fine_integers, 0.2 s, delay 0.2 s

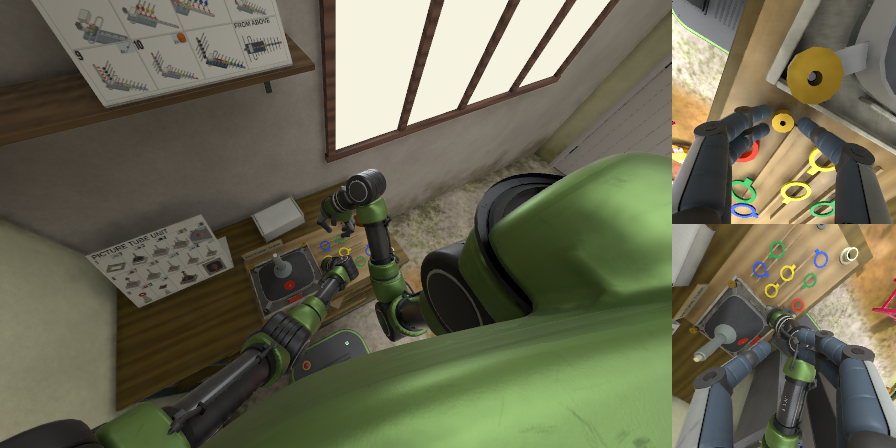R 419 -190 1194, 0 0 -100, -58 -81 0, 29, tips 0 -24 145, 12 22 146, -12 23 146. L 397 -157 834, 0 0 -100, 90 44 0, 30, tips 0 24 146, 12 -23 147, -12 -23 147. Base. Camera 95 -32 1820, 47 -23 -85, -43 -90 0
41889,-18961,119385,29899,-9604,-26,2894,0,-2350,14539,1151,2232,14636,-1152,2275,14649,39714,-15656,83376,16657,26585,-42,2958,0,2381,14555,1152,-2263,14686,-1151,-2310,14677,0,0,0

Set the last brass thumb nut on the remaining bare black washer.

41873,-18941,119395,29892,-9602,-25,2910,0,-2353,14559,1151,2218,14646,-1152,2270,14670,39644,-15688,83094,16645,26580,-52,2729,0,2176,14556,1151,-2008,14689,-1151,-2055,14680,-2,15,-1
